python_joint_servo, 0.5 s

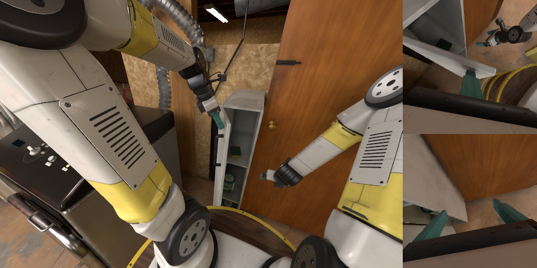R joints 14 40 17 138 27 -37 146, 570 -134 825, 59 0 -81, 0 -100 0, 110. L joints -20 -16 -22 122 7 55 114, 442 154 1170, 30 -34 -89, -85 -52 -9, 0. Camera -53 35 1426, 80 33 -51, 38 -92 0
right.servo_j([0.237, 0.691, 0.298, 2.407, 0.465, -0.646, 2.550])
right.gripper.move(0.110)
left.servo_j([-0.354, -0.276, -0.383, 2.136, 0.125, 0.958, 1.986])
left.gripper.move(0.000)

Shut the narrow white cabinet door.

right.servo_j([0.237, 0.691, 0.299, 2.408, 0.464, -0.647, 2.550])
left.servo_j([-0.410, -0.062, -0.238, 1.989, 0.122, 0.891, 2.196])
